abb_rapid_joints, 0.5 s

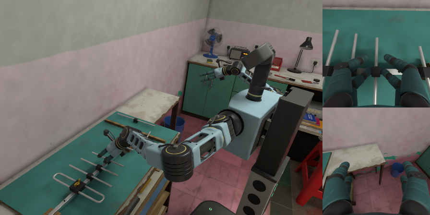R joints -24 69 46 130 61 -63 117, 502 -402 290, 87 0 -50, 0 -100 0, 112, tips 19 -66 131, 19 66 131, -19 66 131, -19 -66 131. L joints 61 96 -78 115 -125 45 -38, 492 474 87, 61 17 -78, 27 -96 0, 31, tips 19 24 131, 19 -23 131, -19 -17 131, -19 18 131. Torso joints 611. Base. Camera -201 963 804, 55 -69 -47, -75 -65 9
T_ROB_R: MoveAbsJ [-24.3,69.4,46.4,129.8,61.5,-62.8,116.7], vmax, fine, tool0;
T_ROB_R: g_MoveTo 111.7;
T_ROB_R: Set_thumb [18.6,-66.0,131.1];
T_ROB_R: Set_index [18.6,65.9,131.1];
T_ROB_R: Set_middle [-18.6,65.9,131.1];
T_ROB_R: Set_ring [-18.6,-65.9,131.1];
T_ROB_L: MoveAbsJ [61.2,95.7,-77.6,114.9,-125.4,45.0,-37.9], vmax, fine, tool0;
T_ROB_L: g_MoveTo 30.9;
T_ROB_L: Set_thumb [18.6,23.9,131.0];
T_ROB_L: Set_index [18.6,-23.2,131.0];
T_ROB_L: Set_middle [-18.6,-17.3,131.2];
T_ROB_L: Set_ring [-18.6,17.9,131.2];
Set_torso [610.9];
Set_base [0.0,0.0,0.0];

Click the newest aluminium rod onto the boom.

T_ROB_R: MoveAbsJ [-24.3,69.3,46.5,129.9,61.5,-62.9,116.7], vmax, fine, tool0;
T_ROB_R: Set_thumb [18.6,-65.8,131.2];
T_ROB_R: Set_index [18.6,65.7,131.2];
T_ROB_R: Set_middle [-18.6,65.7,131.2];
T_ROB_R: Set_ring [-18.6,-65.7,131.2];
T_ROB_L: MoveAbsJ [61.4,96.0,-77.2,115.2,-124.8,45.4,-38.3], vmax, fine, tool0;
T_ROB_L: g_MoveTo 30.3;
T_ROB_L: Set_thumb [18.6,23.2,130.9];
T_ROB_L: Set_index [18.6,-22.7,130.9];
T_ROB_L: Set_middle [-18.6,0.3,123.6];
T_ROB_L: Set_ring [-18.6,0.2,123.7];
Set_base [0.0,-0.1,0.0];
